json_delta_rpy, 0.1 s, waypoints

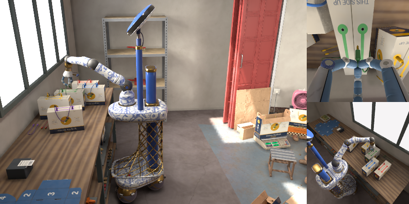R 623 -201 247, 15 0 -99, 53 85 9, 3, tips 0 -10 133, 8 5 134, -8 5 134. Base. Camera -28 2340 1039, -6 -93 -36, -100 7 -1

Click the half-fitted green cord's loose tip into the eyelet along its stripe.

{"arm": {"position": {"x": -9.6, "y": 1.9, "z": 6.6}, "rotation": {"roll": -0.3, "pitch": -1.4, "yaw": -4.1}, "grip": 0.00, "thumb": {"thumb_x": 0.0, "thumb_y": 3.9, "thumb_z": -2.9}, "index": {"index_x": -5.7, "index_y": -3.4, "index_z": -3.8}, "middle": {"middle_x": 6.6, "middle_y": -3.9, "middle_z": -4.8}}, "base": {"forward": 0.0, "left": 1.0, "turn_left": 0.0}}
